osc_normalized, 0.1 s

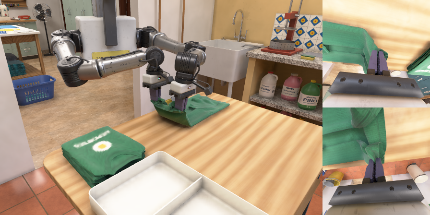R 533 76 106, 7 0 -100, 38 -92 2, 3. L 653 132 106, -6 -6 -100, 39 -92 3, 3. Base. Camera 1383 -282 482, -83 38 -42, 41 91 1

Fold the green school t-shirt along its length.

[-0.012, 0.030, 0.022, -0.004, 0.003, -0.001, 1.00, -0.013, 0.033, 0.020, -0.013, -0.007, 0.001, 1.00, 0.000, 0.000, 0.000]
